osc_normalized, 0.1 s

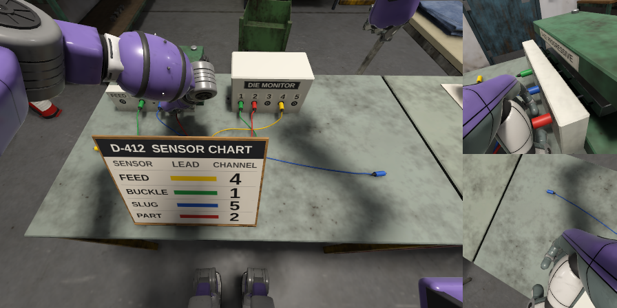R 598 -316 321, 80 -31 -51, -57 -13 -81, 16, tips 17 25 106, 17 68 108, 6 43 74, -10 40 66. L 604 175 38, 38 0 -92, 0 -100 0, 15, tips 17 -26 106, 18 -68 107, 7 -44 68, -10 -42 60. Base. Head 0 59. Camera 150 0 488, 51 0 -86, 0 -100 0

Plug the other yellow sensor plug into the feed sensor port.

[0.000, 0.000, 0.000, 0.000, 0.000, 0.000, 0.67, 0.000, 0.000, 0.000, 0.000, 0.000, 0.000, 0.000, 0.000, 0.000, 0.000, 0.000, 0.000, -0.016, 0.000, 0.034, 0.000, 0.000, 0.000, 0.71, 0.000, 0.000, 0.000, 0.000, 0.000, 0.000, 0.000, 0.004, 0.010, 0.000, 0.002, 0.009, 0.000, 0.000, 0.000, 0.000, 0.000]
